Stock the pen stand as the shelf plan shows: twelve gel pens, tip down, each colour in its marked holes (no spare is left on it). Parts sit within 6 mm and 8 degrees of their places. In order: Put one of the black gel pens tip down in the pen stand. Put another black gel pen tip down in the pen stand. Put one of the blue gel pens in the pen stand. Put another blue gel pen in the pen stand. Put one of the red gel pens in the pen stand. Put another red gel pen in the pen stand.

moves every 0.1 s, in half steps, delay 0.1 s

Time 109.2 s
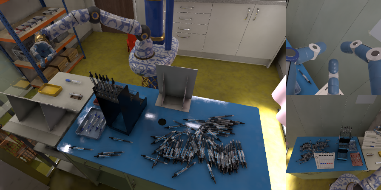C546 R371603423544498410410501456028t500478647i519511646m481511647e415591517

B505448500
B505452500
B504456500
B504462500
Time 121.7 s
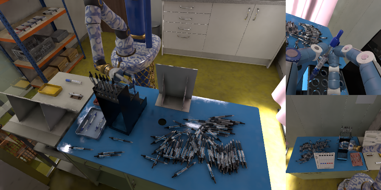C546 R478643415577507437437504423007t500482646i507505646m495505647e429569498

hold
Rt500505498i495496496m505496496
Rt500501499i502500498m498500498
Rt500498500i509504500m490504500
Rt500497501i511505501m487506501
Rt500497501i512505501m487506501
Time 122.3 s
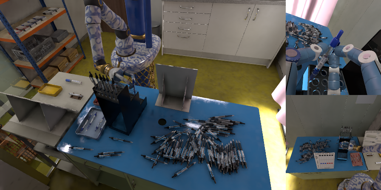C546 R478643415577507437437504423013t500481646i511507646m490506646e429569498

Ri506503501m493504501
Rt500499500m497501500
hold
R496496504
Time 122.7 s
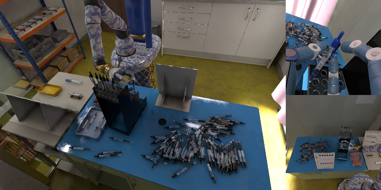C546 R478643415577507437437504423028t500478647i519511647m481511647e429569498

R490488510
R475484518498500504500
R457484524498498510500
R434488529495494518500
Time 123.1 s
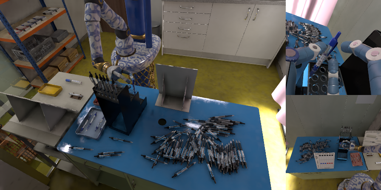C546 R472640418577509437437501423028t500478647i519511647m481511647e429566503

R410490536491488534500
R397496537488482545500t500499500m500501500
R397504531484476553500
R403510523483472558500
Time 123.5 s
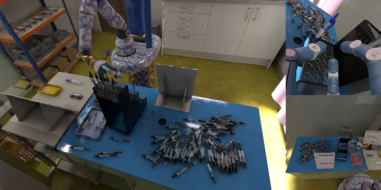C546 R452640426579527445450476417028t500478647i519511647m481511647e427563510

R412514515481468562500
R421520509480466563500
R426526504481464562500
R431532497481462562500e503508480
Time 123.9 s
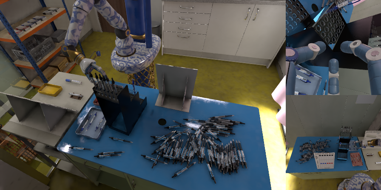C546 R435645428573554457488449415029t500477647i519511647m481511647e426563511

R437536491483460560500
R447542487486458560500
R452546482487458559500
R460550478490458556500
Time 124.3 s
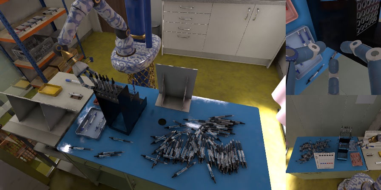C546 R422655426556577469536444425029t500477647i519511647m481511647e427566505

R468556475494456555500
R475560474499456554500
R479562473503458552500
R482566473506458550500
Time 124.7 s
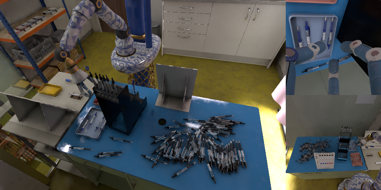C546 R415668422531593482575464444029t500477647i519511647m481511647e429570497

R485574470509458547500
R488582473513460540500
R491588476516466534500
R493582481513474526500
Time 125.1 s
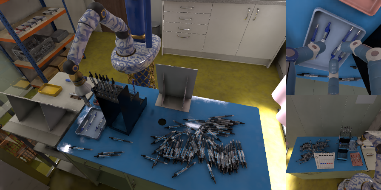C546 R411685417507600496594492468029t500477647i519511647m481511647e434581484

R497566489507484516500
R499542496
R500520500500498503500
hold
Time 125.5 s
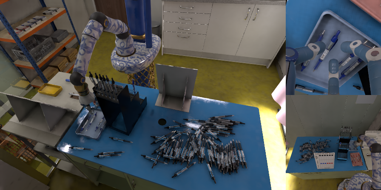C546 R410695416501600500597499474029t500477647i519511647m481511647e435587479

hold
hold
R504510490
R509524480e509526480
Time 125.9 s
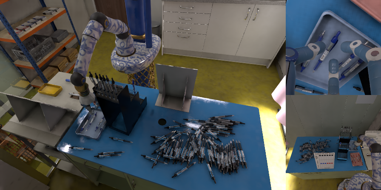C546 R410695415500600500597500475029t500477647i519511647m481511647e436588479

R509534478
R508536482
R503536489
R502534496
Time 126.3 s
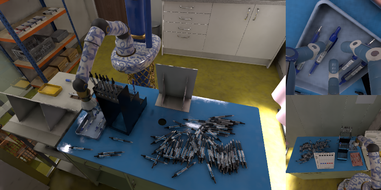C546 R412703411500600500597500475029t500477647i519511647m481511647e436594474

R500526500
R499516501
R500508500
R500508500i501501500m499500500
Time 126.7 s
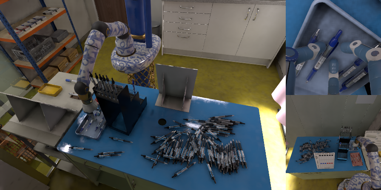C546 R412706411500600500597500474028t500477647i519511646m481511647e436596474

Rt500505500i496498500m504497500
hold
hold
Rt500505500i497498500m504497500
R501508501t500505500i497498500m504497500
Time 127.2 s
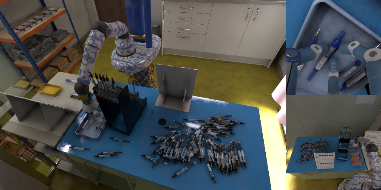C546 R412706411500600500597500474020t500482646i515509646m485509647e436596474

Ri497498500m504497500
Rt500499500i497498500m504497500
Ri496497500m505497500
Ri496497500m505497500
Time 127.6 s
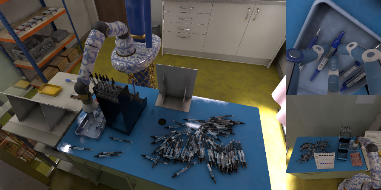C546 R412706411500600500597500474015t500483647i513508646m488507647e436596474

Ri496497500m505497500
Ri496497500m505497500
Ri495497500m506497500
Rm506497499
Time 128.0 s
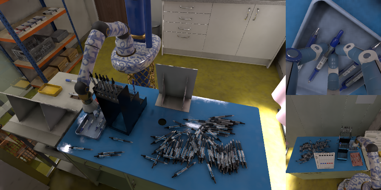C546 R412706411500600499597500475011t500481647i510506647m491505647e436596474

R498510504503498500500i495497499
Rt500504498i496497497m505497497
Rt500508497i493495495m508495495
R499504501
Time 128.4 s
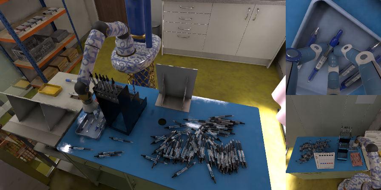C546 R412706411500600500597500475008t500481647i507505647m494504647e436596474

R499492501
R500468503
R500440503
R501442501
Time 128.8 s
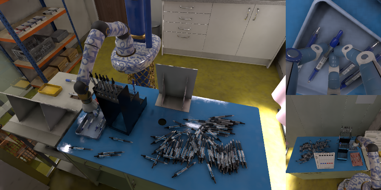C546 R412702411500600500597500475007t500482647i507505647m494505647e436592476

R500470500
hold
hold
hold
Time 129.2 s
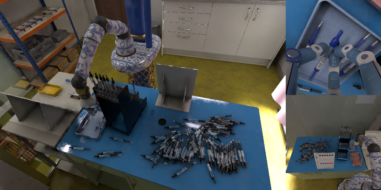C546 R412696411500600500597500475007t500482647i507505647m494505647e437590477

R510474504497500497500
R520446512494502494500
R532418525489510486500
R540402534486520477500
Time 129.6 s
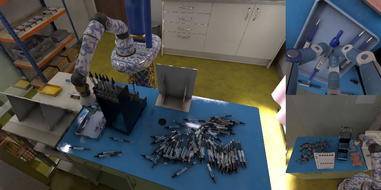C546 R415688413503600497596496474007t500482647i507505647m494505647e437582483

R541396538485528470500e499420578
R537398539485536464500e497430581
R532402536485542459500e491442580
R527406535488544453500
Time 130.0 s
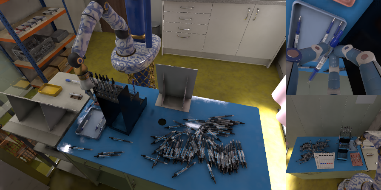C546 R424667420522596482585472455007t500482647i507505647m494505647e437566500

R527410532493548449500
R526412528497548445500
R526416525502548441500
R526420522506546439500
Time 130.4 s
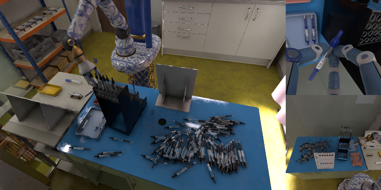C546 R431647426545582465549445432007t500482647i507505647m494505647e436559514

R529428519507544438500
R532434514510542435500
R537444507512538431500
R542454501513534430500
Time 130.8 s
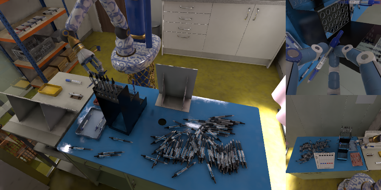C546 R438631429564560452497439420007t500482647i507506647m494505647e437556521

R548466496517530428500
R555474489519528427500
R566486479520524426500
R577498474520518428500
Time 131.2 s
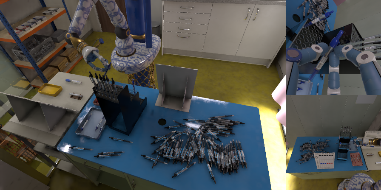C546 R449623427575531442452464420007t500482647i507506647m494505647e436556520

R587512467520514437500
R587524464515510449500
R570526469509504466500
R547524477505502482500
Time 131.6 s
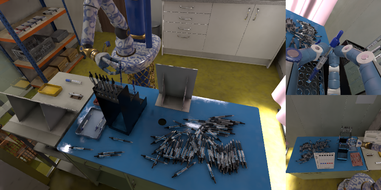C546 R467626420577507437437498422007t500482647i507506647m494505647e435561511

R524514488
R509506497
hold
hold
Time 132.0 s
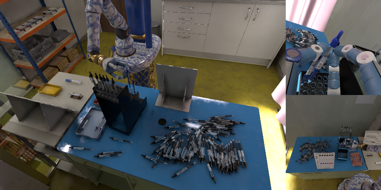C546 R472628418577504437437502423007t500482647i507506647m494505647e434562508

R506506497501500501500
R510512493503500503500
R509514495
R504514499501500501500
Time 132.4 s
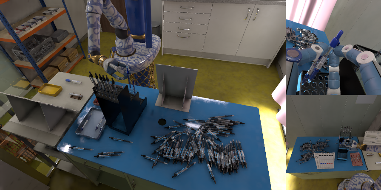C546 R473630417577505437437502423007t500482647i507506647m494505647e434563507

R503516500
R500518500
R499522499
R497526500
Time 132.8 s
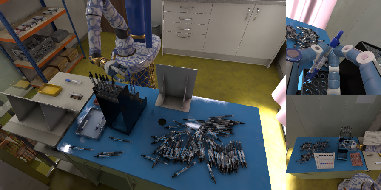C546 R473633417577506437437502423007t500482647i507506647m494505647e433564504

R499532501
R499532501
R500528500
R500522500
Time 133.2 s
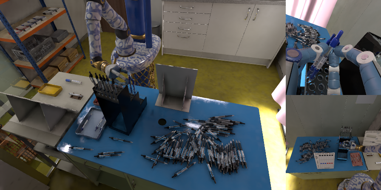C546 R473640417577506437437502423007t500482647i507506647m494505647e431568500

R500514500
R500508500
R500504500501500501500
hold
